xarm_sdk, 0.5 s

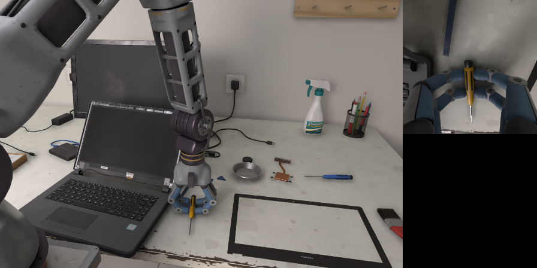R 662 -231 -3, -1 0 -100, 12 -99 0, 12, tips 18 -14 129, 18 13 129, -18 13 130, -18 -13 130. Base. Camera 45 -363 499, 90 16 -41, 18 -98 1
arm.set_servo_cartesian([662.3, -231.4, -2.9, -179.8, 0.5, 6.6])
arm.set_gripper_position(78)
arm.move_thumb(18.4, -14.4, 129.3)
arm.move_index(18.4, 13.1, 129.2)
arm.move_middle(-18.4, 12.9, 129.5)
arm.move_ring(-18.4, -12.9, 129.9)
base.move(0.0, 0.0, 0.0)

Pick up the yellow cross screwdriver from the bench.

arm.set_servo_cartesian([657.5, -227.2, 49.6, -178.2, 1.3, 8.2])
arm.set_gripper_position(0)
arm.move_thumb(18.4, -6.7, 125.1)
arm.move_index(18.4, 1.2, 122.7)
arm.move_middle(-18.4, -1.0, 121.8)
arm.move_ring(-18.4, 1.2, 121.9)
